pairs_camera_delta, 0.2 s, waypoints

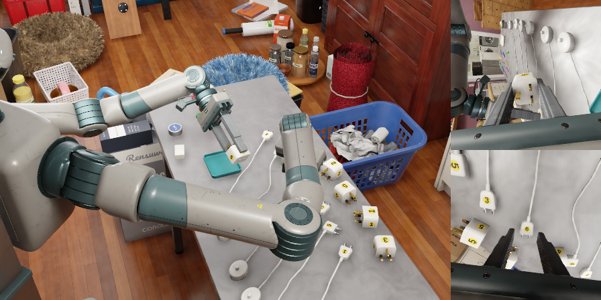R 230 81 1595, 21 53 82, -83 -34 43, 47. L 35 9 1543, 47 83 -31, -39 51 77, 44. Camera 1151, -2 -76 -65

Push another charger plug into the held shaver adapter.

R: position x=+0 y=+1 z=+1 rotation rx=+0.3 ry=+0.0 rz=-0.1 | L: position x=+0 y=+0 z=+0 rotation rx=+0.0 ry=+0.1 rz=-0.1 grip=-12
